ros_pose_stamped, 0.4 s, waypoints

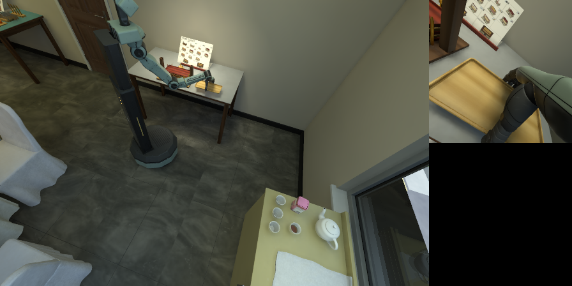R 718 -111 62, 3 1 -100, 82 58 3, 115, tips 20 -23 141, 27 135 143, 5 134 145, -16 135 141. Base. Camera -365 -1428 1303, 43 42 -80, 79 -60 10
pose: {position: {x: 0.7181, y: -0.1111, z: 0.0624}, orientation: {x: 0.460, y: 0.888, z: 0.012, w: 0.011}}
gripper: {position: 0.1152}
thumb: {thumb_x: 0.0201, thumb_y: -0.0235, thumb_z: 0.1414}
index: {index_x: 0.0273, index_y: 0.1350, index_z: 0.1434}
middle: {middle_x: 0.0048, middle_y: 0.1338, middle_z: 0.1452}
ring: {ring_x: -0.0162, ring_y: 0.1346, ring_z: 0.1412}
base: {forward: 0.0000, left: 0.0000, turn_left: 0.000}

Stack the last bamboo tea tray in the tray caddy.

pose: {position: {x: 0.6564, y: -0.0765, z: 0.1324}, orientation: {x: 0.456, y: 0.890, z: 0.011, w: 0.005}}
thumb: {thumb_x: 0.0189, thumb_y: -0.0062, thumb_z: 0.1461}
index: {index_x: 0.0271, index_y: 0.1203, index_z: 0.1482}
middle: {middle_x: 0.0058, middle_y: 0.1258, middle_z: 0.1472}
ring: {ring_x: -0.0165, ring_y: 0.1320, ring_z: 0.1421}
